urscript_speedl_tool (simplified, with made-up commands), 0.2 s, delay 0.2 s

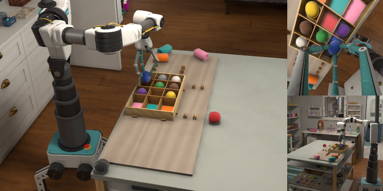R -39 1035 1736, 0 100 0, -97 0 24, 36, tips 0 -25 198, 21 12 199, -21 12 199. Base. Camera 1158, -2 56 83, 100 4 0

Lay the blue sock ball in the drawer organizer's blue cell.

speedl(in_tool([-0.003, 0.002, 0.041, 0.00, 0.00, 0.00]), a=5)
rq_move(224)
set_thumb([0.000, 0.000, 0.000])
set_index([0.000, 0.000, 0.000])
set_middle([0.000, 0.000, 0.000])
set_base([0.000, 0.000, 0.00])
